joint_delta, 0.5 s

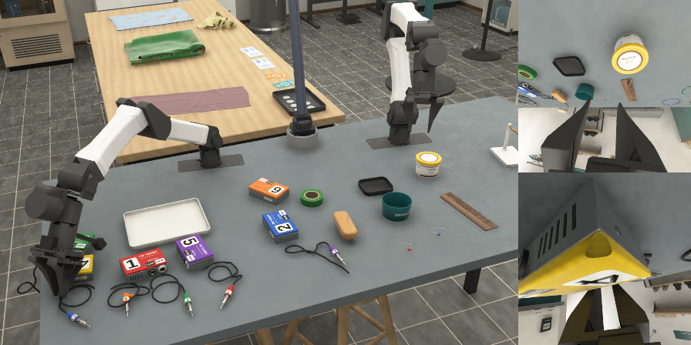R joints -38 59 48 30 83 -9, 568 -672 13, 60 -31 -74, 44 90 -1, 18. L joints 7 -35 126 56 84 -9, 267 262 148, 52 -17 -84, 32 95 0, 45. Camera 1529 -363 831, -85 12 -51, 17 99 -4

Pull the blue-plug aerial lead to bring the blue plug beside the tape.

R501501501495493498482
